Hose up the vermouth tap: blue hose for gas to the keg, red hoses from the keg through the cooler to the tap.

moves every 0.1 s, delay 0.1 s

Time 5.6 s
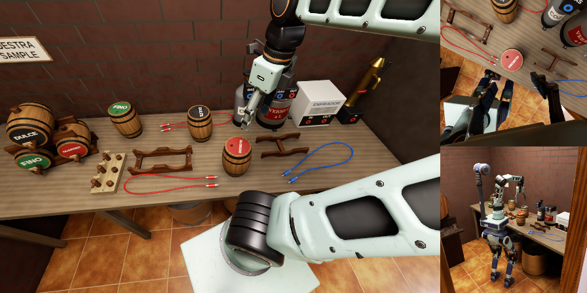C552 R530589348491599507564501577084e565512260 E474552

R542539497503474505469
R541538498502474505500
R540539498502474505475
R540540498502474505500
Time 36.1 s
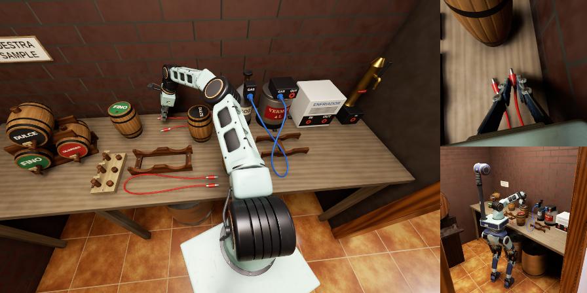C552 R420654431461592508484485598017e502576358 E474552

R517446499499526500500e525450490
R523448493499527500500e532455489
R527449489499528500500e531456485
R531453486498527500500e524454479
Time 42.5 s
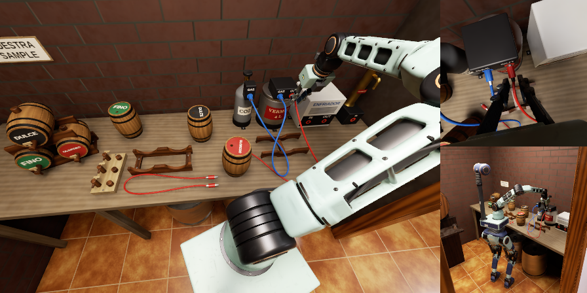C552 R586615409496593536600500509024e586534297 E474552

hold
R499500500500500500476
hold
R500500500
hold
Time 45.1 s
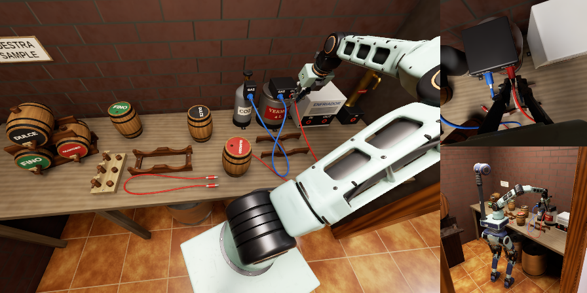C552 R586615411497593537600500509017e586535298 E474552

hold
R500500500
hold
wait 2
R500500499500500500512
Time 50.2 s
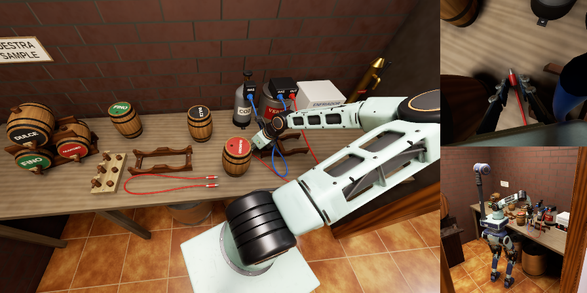C552 R537668379471593524573505568029e593549302 E474552

hold
hold
hold
hold
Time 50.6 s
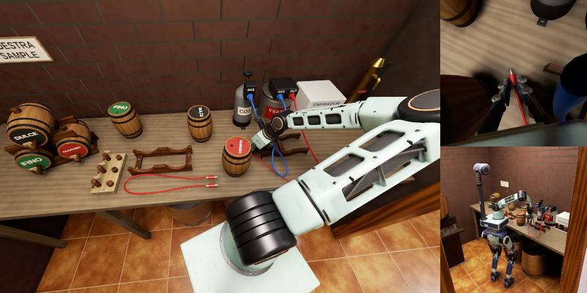C552 R537669379471593524573505568017e593549302 E474552

hold
hold
hold
R504485500500502500500
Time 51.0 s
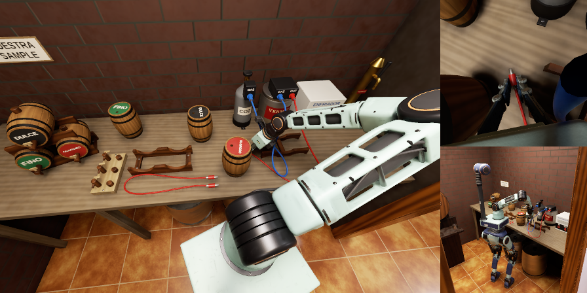C552 R537669379471592524573505568017e593549302 E474552

R509469498500506499500
R513455490500512499500
R515446483500518500500
R516441476500522500500
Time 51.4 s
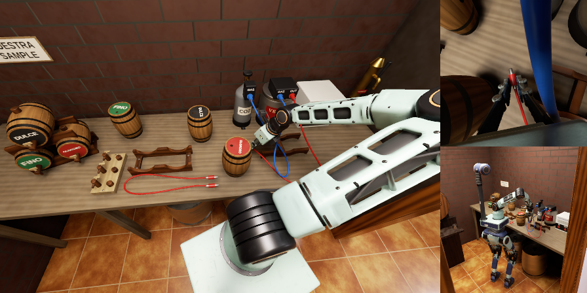C552 R540657377474593527580504560017e591540294 E474552

R516441473499522500500
R517443472499521500500
R519445471500521500500e468475437
R521446471500519500500
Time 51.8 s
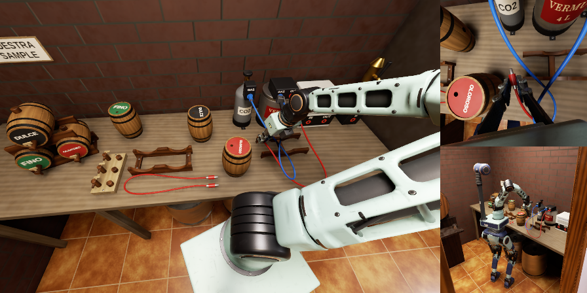C552 R548631366485593534595503532017e577519269 E474552

R524446472499516501500
R530447475499513500500
R537450478500511500500e492510457
R547460486500508500500e502512474
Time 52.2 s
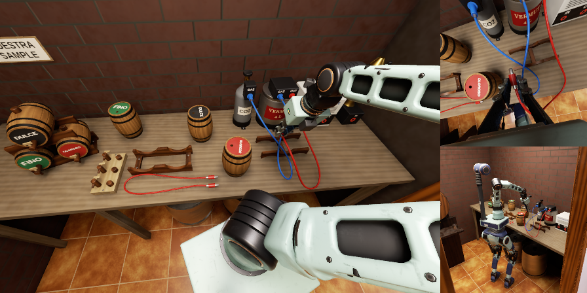C552 R558608354494593537600503507017e566516244 E474552

R556473497500505500500e509510493
R559493511e517508512
R558511522500501499500e526509527
R552525531500499498500e532513535
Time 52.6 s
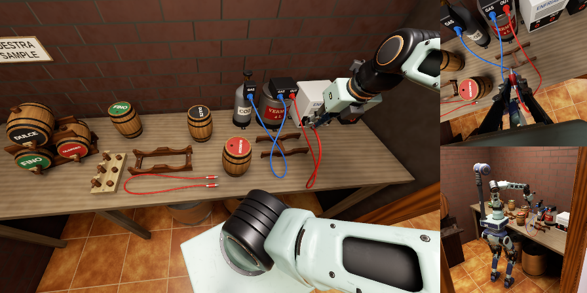C552 R580596352497593537600504499017e570521239 E474552

R547534535500498498500e535518538
R541539537501497498500e534524539
R537541538501497498500e533529538
R533544538501496498500
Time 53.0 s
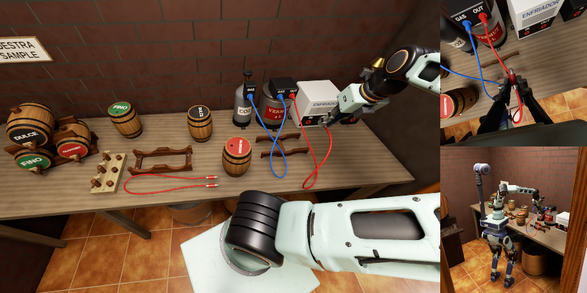C552 R601610366496593537600503503017e585529255 E474552

R531547540501496498500
R528547540501497498500
R526547540501498498500
R524549540
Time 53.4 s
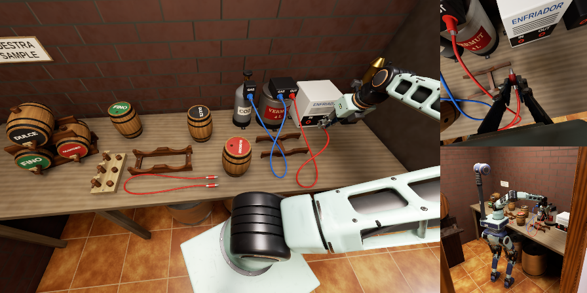C552 R614629383495593537600502508017e598545273 E474552

R522551540500499499500
R517548538
R513542534501500498500
R507533527
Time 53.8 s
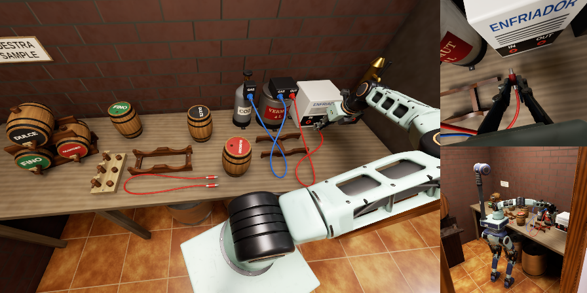C552 R623649399494593536599502510017e602563292 E474552

R502524519
R500512510
R500505503
hold
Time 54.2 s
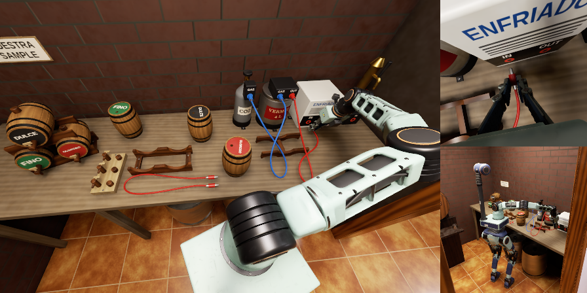C552 R625659408496593537600500510017e602571301 E474552

hold
hold
R500500504
R501501508
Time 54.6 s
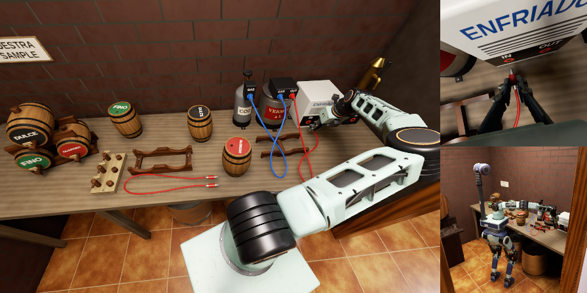C552 R625659408496593537600500510017e602571301 E474552

R501501510
R500501510
R500500510
R499500510e495500512
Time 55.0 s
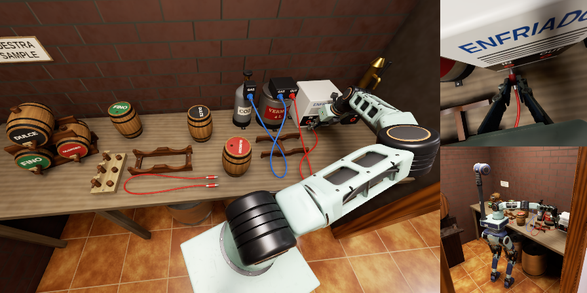C552 R625660413496593537600500510017e600573305 E474552

R499500509e495499513
R499500511e494499512
R498500515502500500500
R496499518504501500500
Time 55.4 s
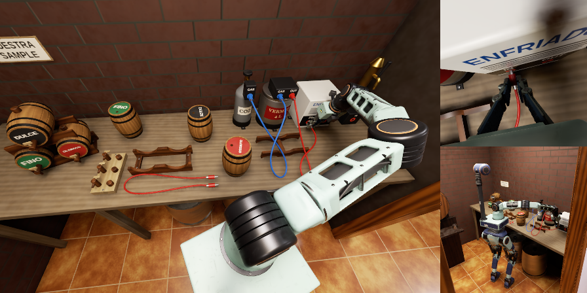C552 R625659416496593536599500510017e598573310 E474552

R495497520505501500500
R493496524507500500500
R493496524
R494496519
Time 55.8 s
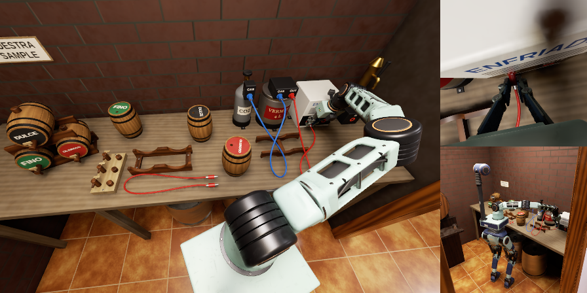C552 R624659419496593538600500510017e597574312 E474552

R497498513504500500500
R499500506501500500500
R501501502500500500500
R501502499500500500500
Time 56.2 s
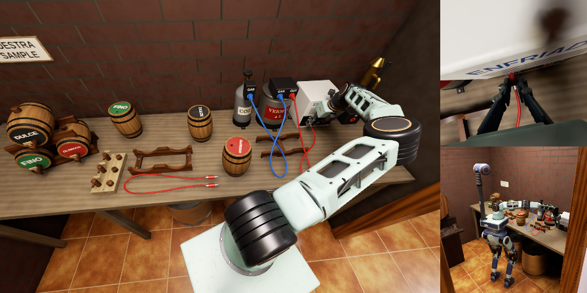C552 R625659418496593536600500509017e597573312 E474552

R501502498
hold
hold
R501502498499500500512
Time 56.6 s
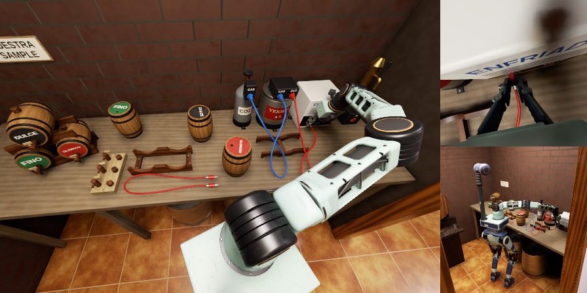C552 R625659417496593537600500509017e598573311 E474552

hold
hold
hold
R500492498
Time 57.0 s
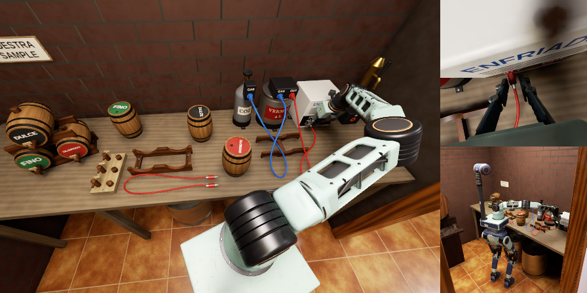C552 R625660417496593536600500509029e597574311 E474552

R501479493
R500464486500502500500
R498453481500505500500
R493448477500507500500
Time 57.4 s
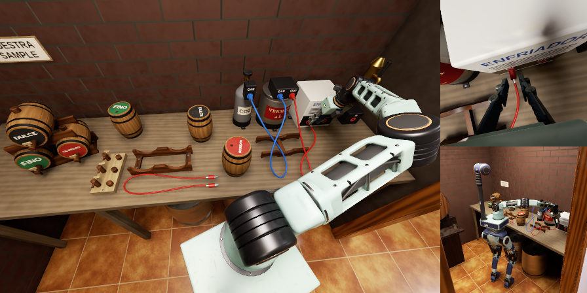C552 R625649413497593536600500507029e598567307 E474552

R486448476500509500500
R478451476499510500500
R471454476499511500500
R464460476499512501500
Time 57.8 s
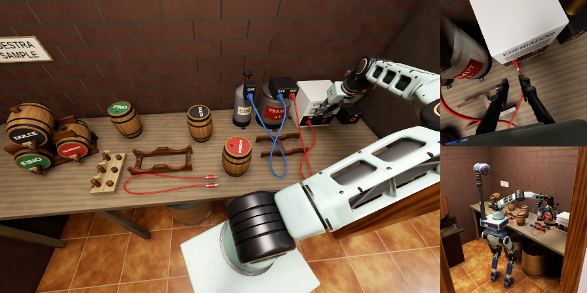C552 R618627402503593537600499493029e595547294 E474552

R458466476500512501500
R454473477500513501500
R450478477499514501500
R448483477499514500500e452457489
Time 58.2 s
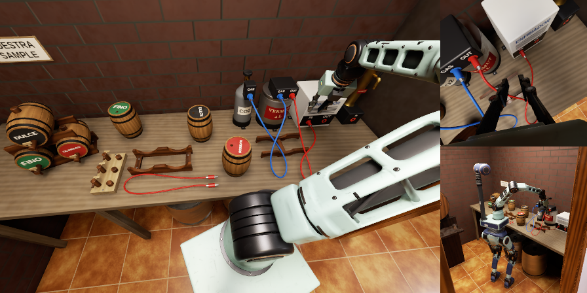C552 R599613392510593536596500473029e582526284 E474552

R446487478499514500500e447460491
R444490478499515501500
R445494478499516501500
R445497477500516501500
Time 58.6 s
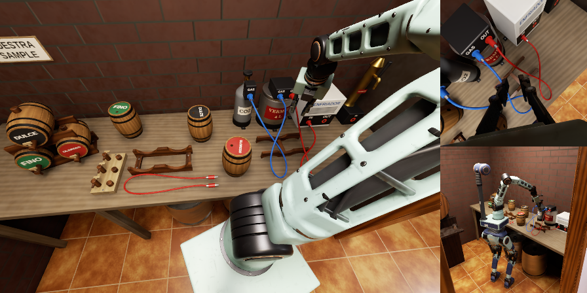C552 R576608382518593532588499453029e559508279 E474552

R444499478500516501500
R451501480499514500500
R461503484499511500500e433492501
R467504486499509501500e428498503
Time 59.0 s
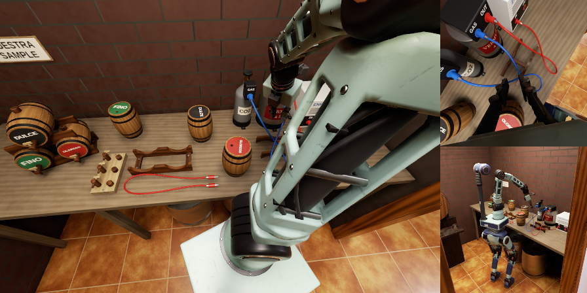C552 R554608373525593528575499434029e530499278 E474552

R468503487499509501500
R459503485500511501500
R452507479500514501500
R447510476500515500500
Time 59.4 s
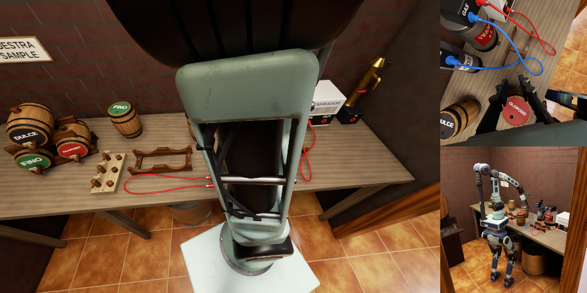C552 R537610366529593523563500423029e501500277 E474552

R448512475499515500500e455515483
R449515475499515500500e466514484
R449517475500515500500e470514485
R450519475500514500500
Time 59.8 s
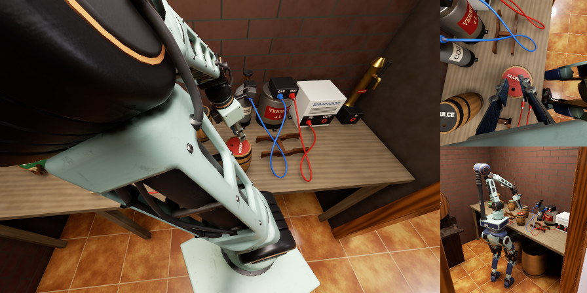C552 R514615355534593516544500410029e480507269 E474552

R451522474499513501500
R453526473499513501500
R456529473499512501500
R461535474499511501500
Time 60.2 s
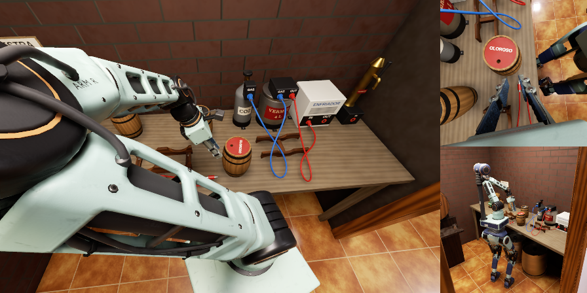C552 R494626344537592509525500403029e466515263 E474552

R469541476500510501500
R480545480500509501500
R491545486499507501500
R500538492499505501500
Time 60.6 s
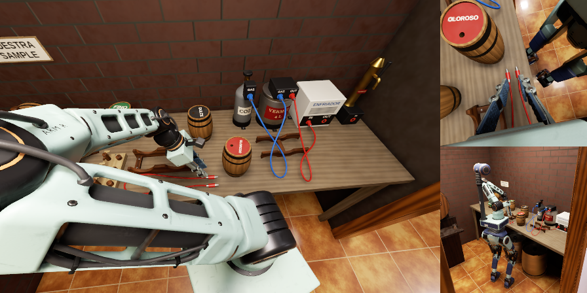C552 R482644334538592504511500401029e454526261 E474552

R504527497
R503514499
hold
R500500500500500501500
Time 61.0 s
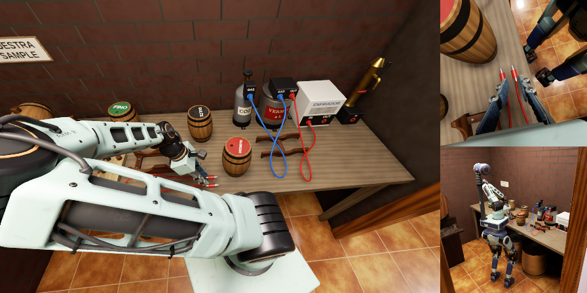C552 R483654333538593502507499400029e449531266 E474552

hold
R500501500
R502510499
R504520499
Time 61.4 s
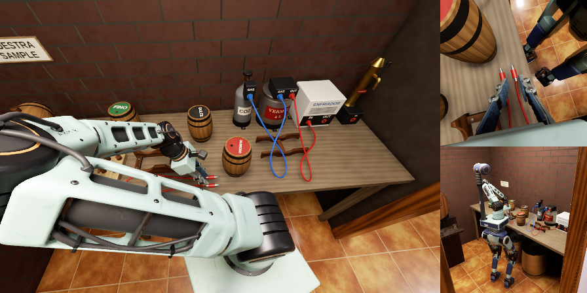C552 R483655333537593502507500400029e449531266 E474552

R506526500
R508527500
R508523500501500501500
R507516500
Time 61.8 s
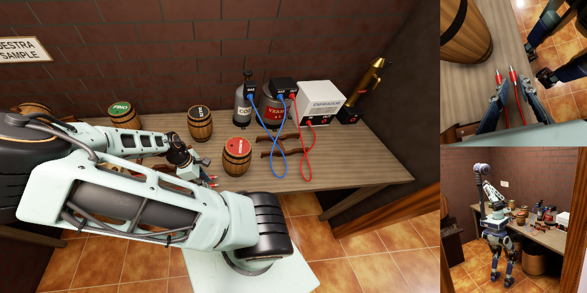C552 R486666332538593502507500400029e445536273 E474552

R504508500
hold
R500502499499500500490
R500502499499500500490
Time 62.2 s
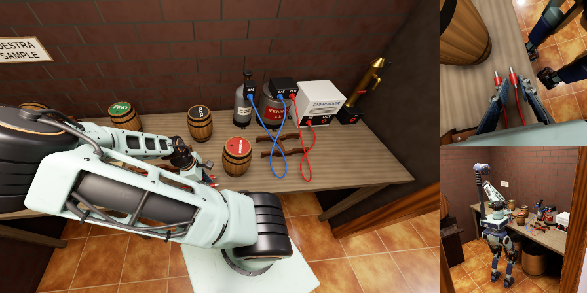C552 R487669333537593503507501400028e444537276 E474552

R500502499499500500473
hold
hold
hold
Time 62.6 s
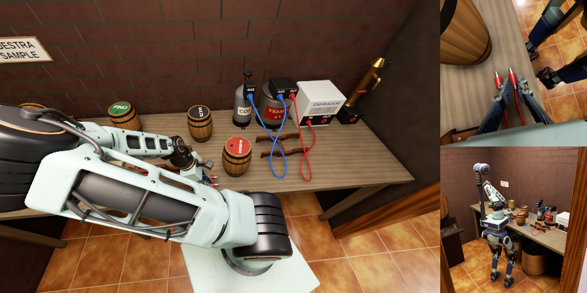C552 R487669333537593503507501400017e444537276 E474552

hold
hold
Re502498504
Re510489514
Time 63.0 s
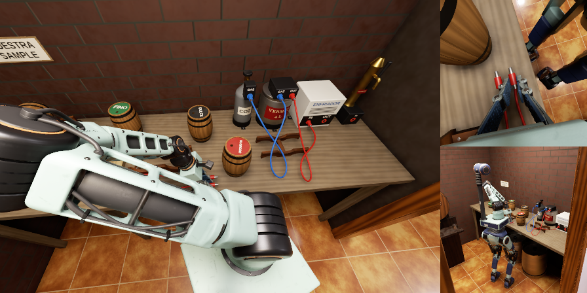C552 R488669333537593503507501400017e444537276 E474552

R501501498e517482522
R501501499499500500500e519481525
Re519483525
Re519485523
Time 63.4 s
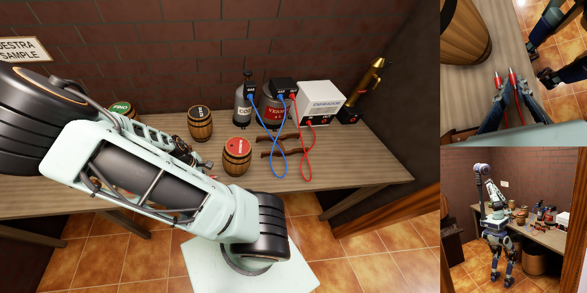C552 R488669333537593503508501400017e450531283 E474552

Re519487522
Re519488522
R499496501499499500500e518488516
R496484505500498500500e518485502
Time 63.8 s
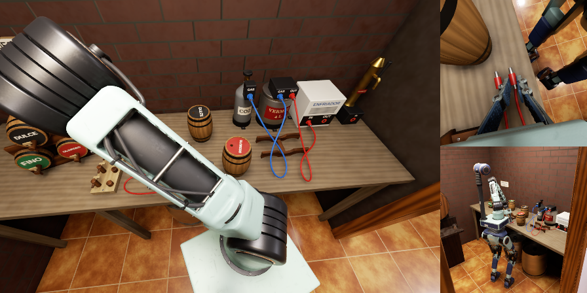C552 R487669332537593503508500400017e458525291 E474552

R492469511500496500500
R489454515500491500500
R488445517500488499500e538469479
R492440514500487499500e546468479
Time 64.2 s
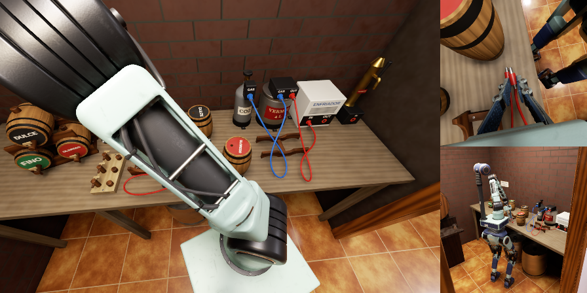C552 R484653337536593506518500402017e468516288 E474552

R497438512500486499500
R501437508500487499500
R504436506501488499500
R508438505500489499500
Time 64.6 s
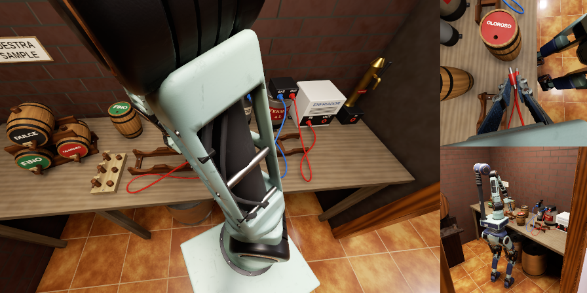C552 R482626342534593514536501407017e491503279 E474552

R512437505500490499500
R517439506500492498500
R521444507500493498500
R526451510500494499500
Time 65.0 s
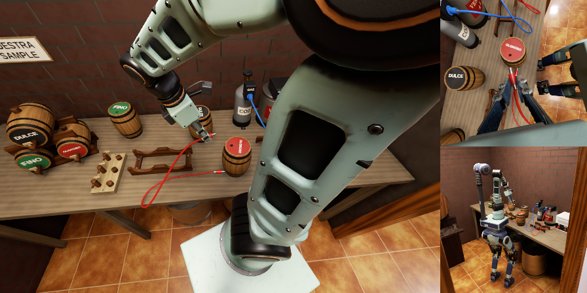C552 R488599344532593519549501413017e521498276 E474552

R528463511500496499500
R525477511500498499500e524505499
R518489508500498498500
R509496504
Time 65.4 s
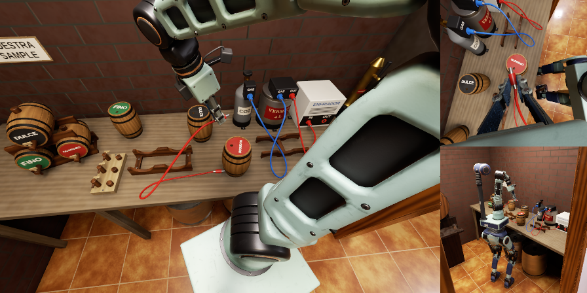C552 R499586349531593521554501416017e538500274 E474552

hold
hold
hold
hold
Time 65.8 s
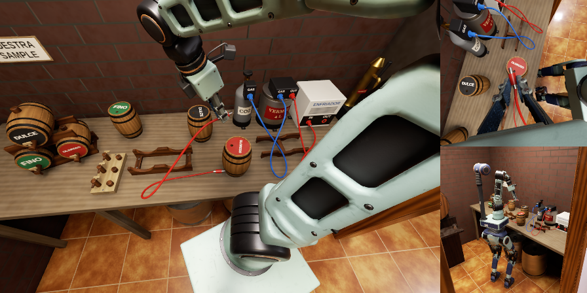C552 R500585349532592521555500416017e539500274 E474552

R500500500
hold
hold
R499500500
